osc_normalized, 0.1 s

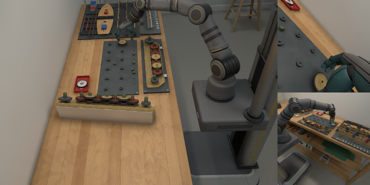R 525 -315 874, -1 1 -100, 100 2 -1, 59, tips 13 3 105, 20 75 105, 6 75 105. Base. Camera 427 983 1673, 2 -73 -68, -100 0 -4

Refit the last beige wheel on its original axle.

[0.019, -0.021, -0.023, 0.000, 0.000, 0.000, -0.48, 0.000, 0.000, 0.000, 0.000, 0.000, 0.000, 0.000, 0.000, 0.000, 0.000, 0.000, 0.000]
